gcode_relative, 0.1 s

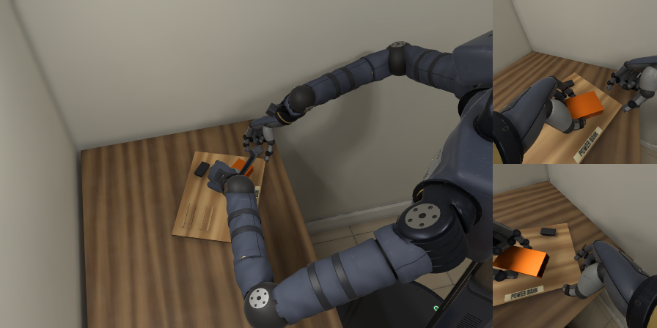R 587 -22 62, -10 50 -86, 97 -16 -20, 40, tips 15 9 124, 15 85 125, 6 43 75, -10 40 66, -22 39 60. L 589 95 79, -2 -55 -83, -100 5 -1, 29, tips 14 -16 124, 15 -74 125, 6 -45 63, -10 -42 56, -22 -42 51. Base. Camera 99 791 1192, 34 -53 -78, -85 -53 -1

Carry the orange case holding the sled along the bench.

T1 G91 G1 X3.4 Y3.7 Z1.9 A-2.0 B-0.6 C3.9 S40.6
T2 G91 G1 X-11.4 Y18.2 Z-0.8 A-1.2 B-0.1 C4.2 S13.6
